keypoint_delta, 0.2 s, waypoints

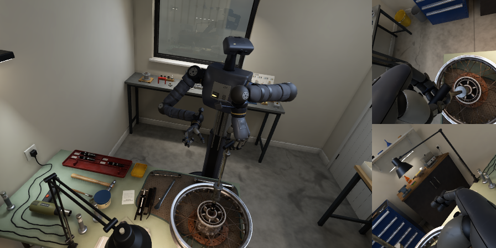R 132 714 921, 38 26 -89, -92 0 -39, 75, tips 15 2 124, 24 92 126, 6 92 125, -10 41 65, -22 39 59. L 247 540 710, -15 94 30, -42 -34 84, 10, tips 18 -38 123, 20 -64 126, 5 -61 125, -12 -55 121, -27 -58 109. Base. Camera 1157, 6 54 84, 99 -11 0

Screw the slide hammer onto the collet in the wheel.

R500500500496500498504500502t500500500i500500500m500500500r500500499l500500500 L488499496532504502513497514t503457473i500530487m500514493r501504498l500500500 B500500500
